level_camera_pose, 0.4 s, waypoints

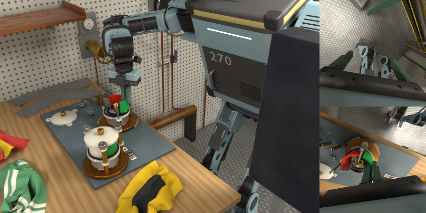R -141 556 1002, 0 100 -1, 94 0 -33, 5. L 369 779 803, -26 95 15, -88 -30 37, 110. Base. Camera 1487, -1 51 86, 100 3 0
R465639500500600499594500467005 L592695451474595515412470537110 B500500500

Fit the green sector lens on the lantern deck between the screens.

R464640501500600500594500466000
